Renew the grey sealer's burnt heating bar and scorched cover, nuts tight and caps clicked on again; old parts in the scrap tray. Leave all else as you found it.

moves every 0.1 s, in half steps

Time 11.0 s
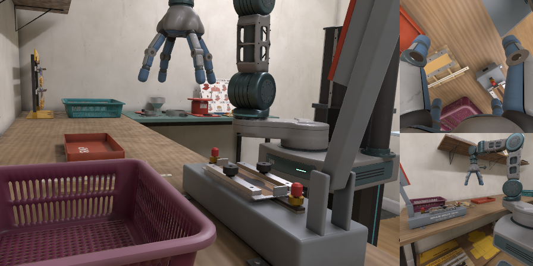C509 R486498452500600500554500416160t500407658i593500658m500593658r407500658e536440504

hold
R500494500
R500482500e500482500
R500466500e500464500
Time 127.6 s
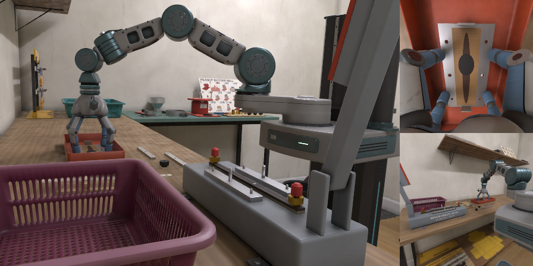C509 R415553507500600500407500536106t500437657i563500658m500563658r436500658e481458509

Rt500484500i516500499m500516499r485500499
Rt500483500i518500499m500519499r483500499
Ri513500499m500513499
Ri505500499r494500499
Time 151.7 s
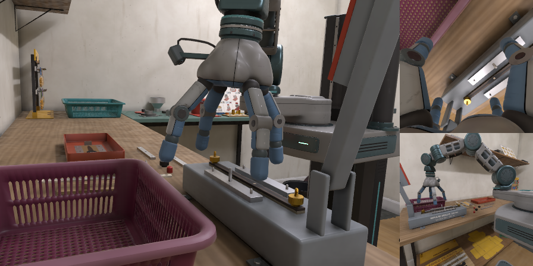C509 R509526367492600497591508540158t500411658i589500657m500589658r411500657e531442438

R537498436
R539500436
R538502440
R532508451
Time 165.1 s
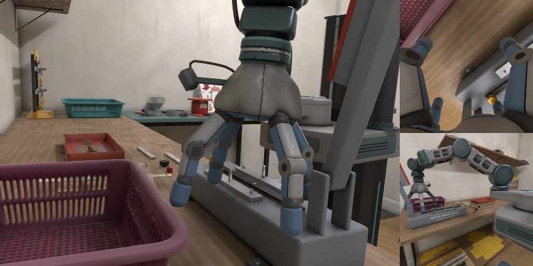C509 R513535352492600496592509539160t500411657i589500657m500598654r411500657e534453421

R484500531m500487504
R510500520m500486505
R541500508m500490503
R548498475m500499500
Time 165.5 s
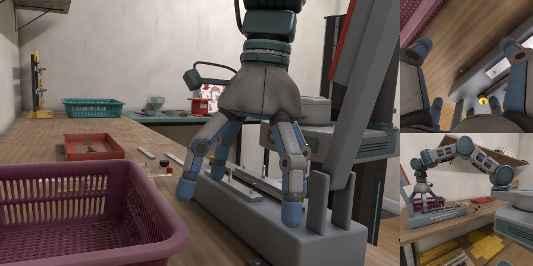C509 R517535355492600496591509540154t500411657i589500657m500584658r411500657e534450426

R530500449m500503499
R501502453
R476502475
R469498502
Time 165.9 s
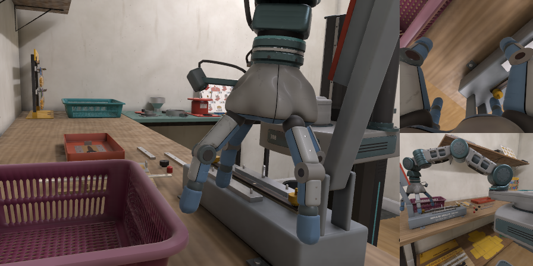C509 R517535347492600497591509540157t500411657i589500657m500587657r411500657e537455418

R477500516m500501500
R481500527
R477500534
R475500536m500493503
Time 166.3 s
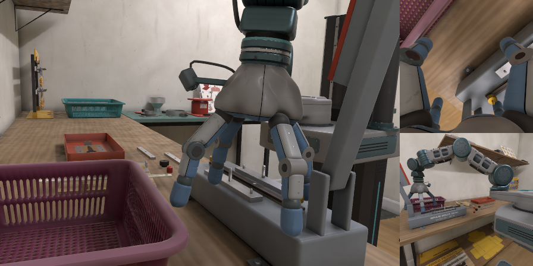C509 R513535352492600496592509539160t500411657i589500657m500598654r411500657e535453421

R482500531m500488505e484492528
R512500523m500486505
R539500510m500488504
R547500476m500498500
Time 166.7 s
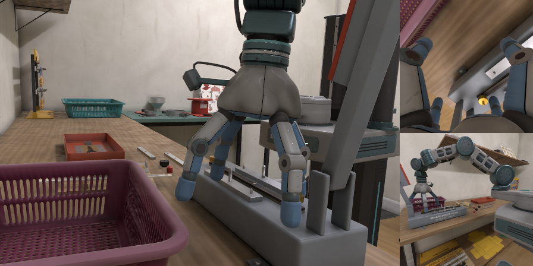C509 R516535355492600496591509540154t500411657i589500657m500584659r411500657e534451426

R532500447m500503499
R501502451
R476500475
R467498502
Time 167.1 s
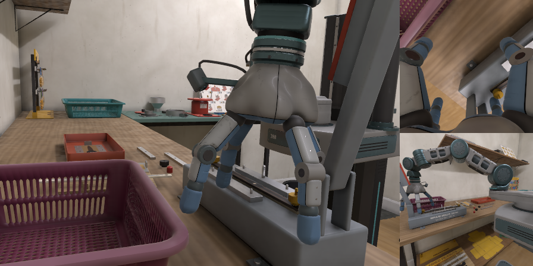C509 R516535347492600497591509540157t500411657i589500657m500588658r411500657e537455418

R476500518
R481500527
R477500534
R475500536m500493502
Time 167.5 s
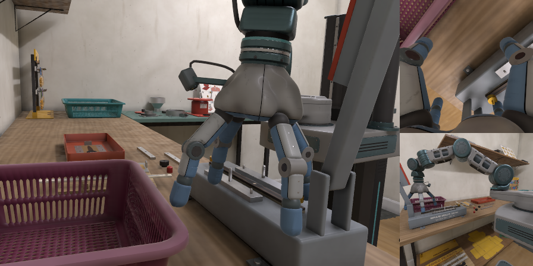C509 R513535352492600496592509539160t500411657i589500657m500598654r411500657e534453421

R482500531m500488504
R512500521m500486505
R541500508m500490504
R548500475m500499501
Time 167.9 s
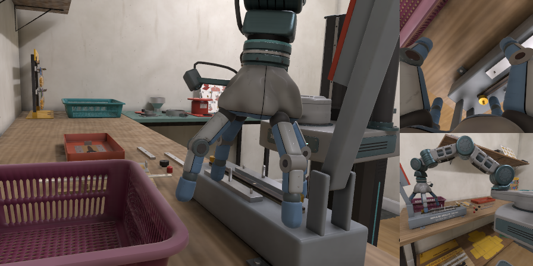C509 R517535355492600496591509540154t500411657i589500657m500585659r411500657e534450426

R530500449m500503499
R501502453
R476500475
R469498502
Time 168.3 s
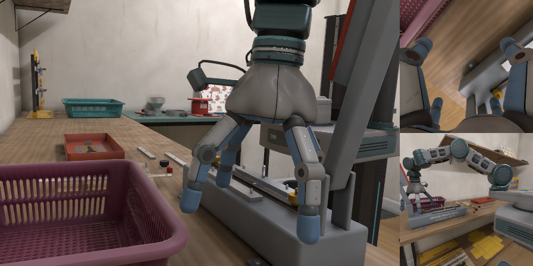C509 R517535347492600497591509540157t500411657i589500657m500588658r411500657e537455418

R477500516
R481500525
R477500534
R474500538m500493503e482490529
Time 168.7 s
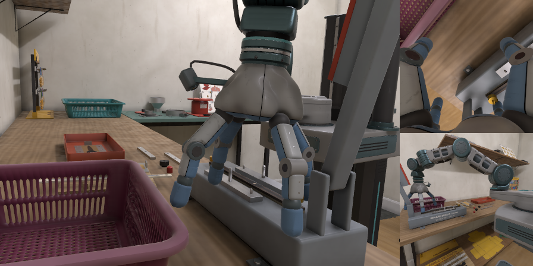C509 R513535352492600497592509539160t500411657i589500657m500598654r411500657e535453421

R481500533m500488505e484494528
R510500522m500486505e500488520
R540500512
R538500505m500499500
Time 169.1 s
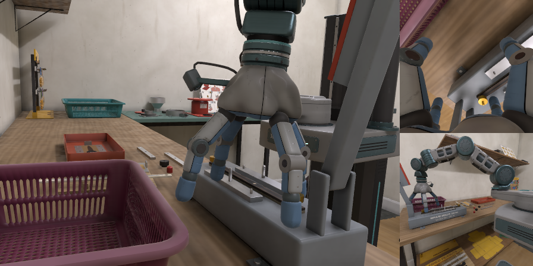C509 R516535356492600496591509540154t500411657i589500657m500585658r411500657e534450426

Rm500503499
R500500500
R500500500
hold
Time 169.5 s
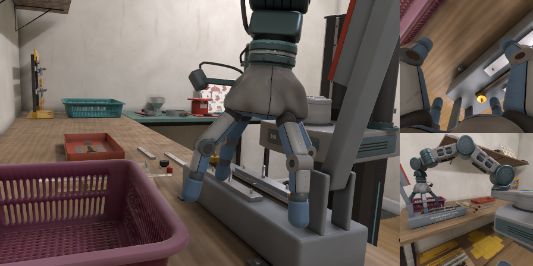C509 R517535356492600496591509540157t500411657i589500657m500588658r411500657e535450426

hold
R510500471
R516500446
R502502449
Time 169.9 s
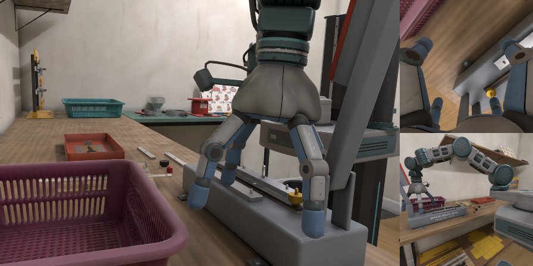C509 R519535349492600497591509540157t500411657i589500657m500588658r411500657e537453421

R476500475
R467498502
R477500516
R483500525
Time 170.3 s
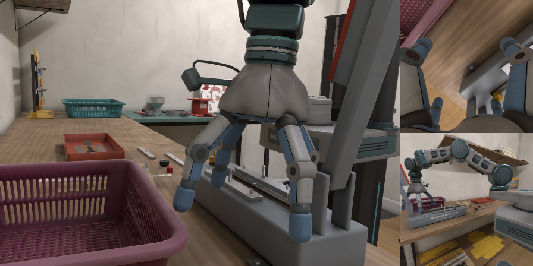C509 R515535348492600496591509539160t500411657i589500657m500592656r411500657e535455419

R477500534m500497501
R474500538m500493503
R482500531m500488505
R510500520m500486505
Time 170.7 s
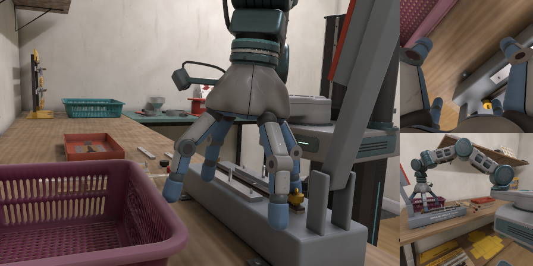C509 R511535355492600496592509539160t500411657i589500657m500591657r411500657e533452424

R541500508m500488504
R547500476m500498500
R530500449m500503499
R501502451
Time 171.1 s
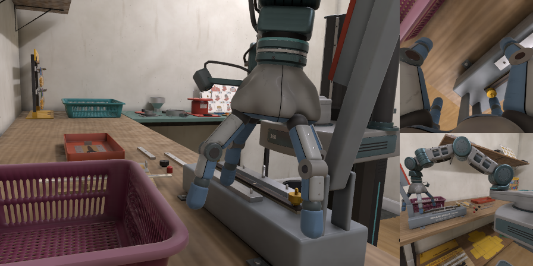C509 R519535349492600497591509540156t500411657i589500657m500586658r411500657e537452421

R478500475
R469498502
R476500518
R481500527
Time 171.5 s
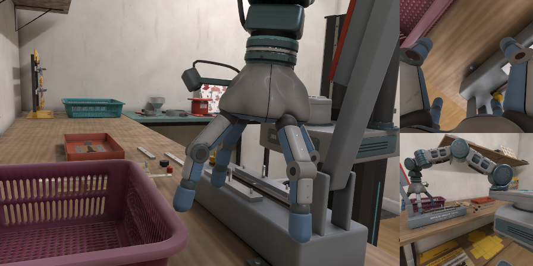C509 R515535348492600496591509539160t500411657i589500657m500592656r411500657e536454419

R477500534
R475500536m500493502e482492529
R482500531m500488504
R510500522m500486505
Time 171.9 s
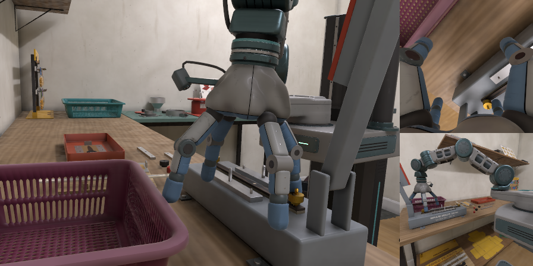C509 R511535354492600496592509539160t500411657i589500657m500594655r411500657e533452424

R541500508m500489504
R547500476m500499501
R530500449m500502499
R501502453m500504499
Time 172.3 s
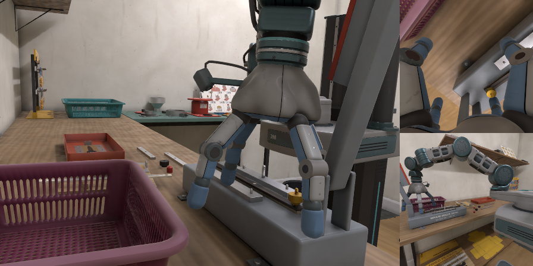C509 R519535349492600496591509540156t500411657i589500657m500587658r411500657e537453421

R476500475
R469498500
R477500516
R481500527
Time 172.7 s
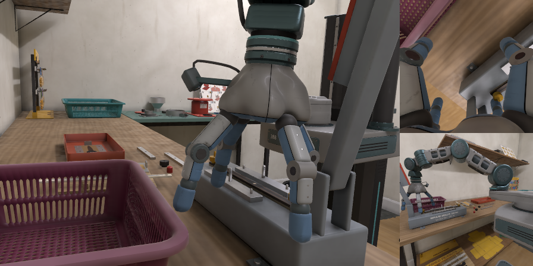C509 R515535348492600496591509539160t500411657i589500657m500593656r411500657e536455419

R477500534m500497501
R475500536m500492502
R482502531m500487504
R510500520m500486505
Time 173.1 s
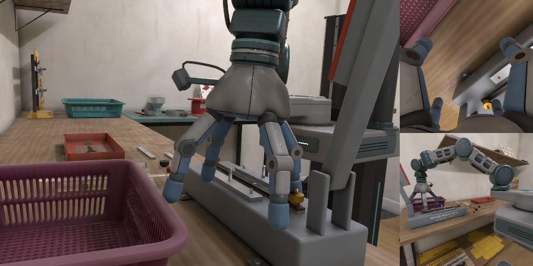C509 R511535355492600496592509539160t500411657i589500657m500590656r411500657e533452424

R541500508m500488504
R547500476m500498501
R530500451m500503499
R501502453
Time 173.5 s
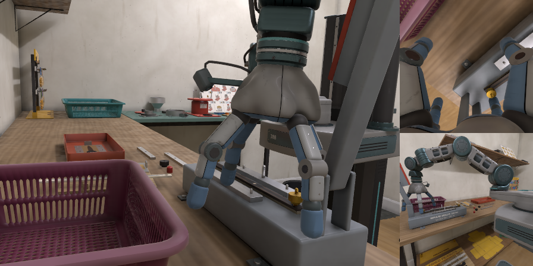C509 R519535349492600497591509540155t500411657i589500657m500586658r411500657e537452421

R478500475
R469498500
R475500515m500501500
R479500524
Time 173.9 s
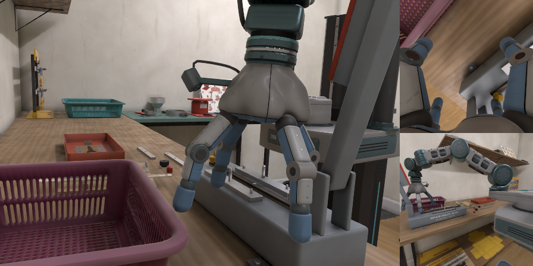C509 R515535348492600496591509539160t500411657i589500657m500593656r411500657e536454419

R477500534e483492527
R477500536m500492503
R481500533m500487505
R510500522m500485505
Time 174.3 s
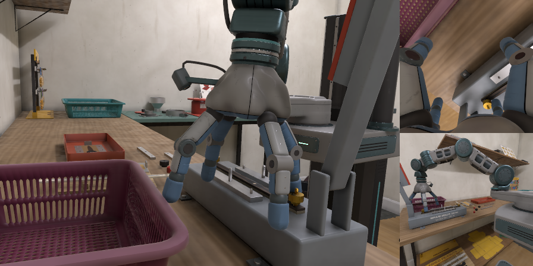C509 R511535354492600496592509539160t500411657i589500657m500593656r411500657e533452424

R538500513m500489503
R536500505m500499500
R514500503m500503499
R502502500m500505499
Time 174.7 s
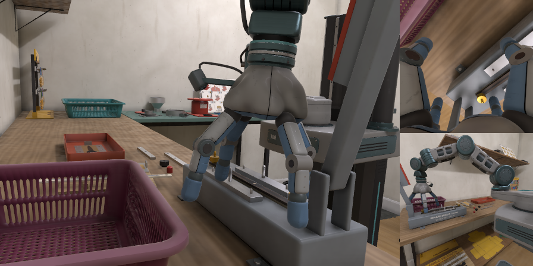C509 R517535356492600496591509540155t500411657i589500657m500586658r411500657e535450426

hold
R500500500
hold
R505498485
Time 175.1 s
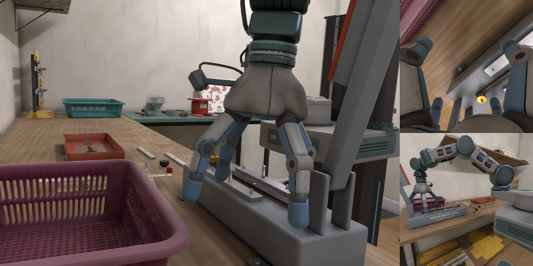C509 R517535356492600496591509540158t500411657i589500657m500589657r411500657e535450426

R517498456
R510500447
R487502463
R469500490
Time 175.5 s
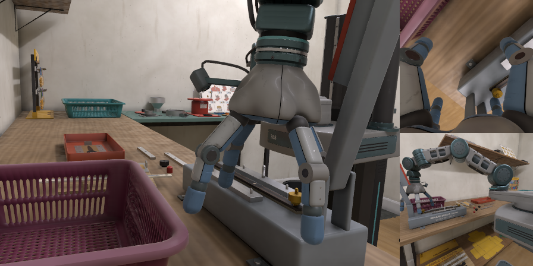C509 R517535347492600497591509540158t500411657i589500657m500589657r411500657e537455418

R472498509
R482498521
R480500529m500497501
R475500532m500493502
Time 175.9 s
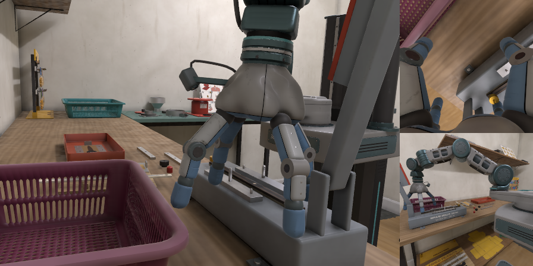C509 R513535351492600496591509540160t500411657i589500657m500598654r411500657e535454421

R477500532m500489504
R497500524m500485505
R530500516m500487504
R541500510m500497501
